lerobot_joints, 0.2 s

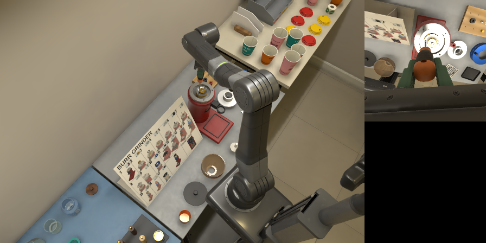R joints 14 28 73 0 79 -40, 534 -188 432, 0 0 -100, 43 -90 0, 31. Torso joints 532. Base. Camera 37 448 1450, 32 -35 -88, -69 -73 3
{"j1.pos": 14.2, "j2.pos": 28.4, "j3.pos": 72.8, "j4.pos": -0.1, "j5.pos": 78.5, "j6.pos": -39.7, "grip.pos": 28, "t1.pos": 531.8, "forward.pos": 0.0, "left.pos": 0.0, "turn_left.pos": 0.0}

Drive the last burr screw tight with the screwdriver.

{"j1.pos": 14.2, "j2.pos": 28.7, "j3.pos": 72.7, "j4.pos": -0.2, "j5.pos": 78.6, "j6.pos": -9.1, "grip.pos": 0, "t1.pos": 531.7, "forward.pos": -0.1, "left.pos": 0.1, "turn_left.pos": 0.0}
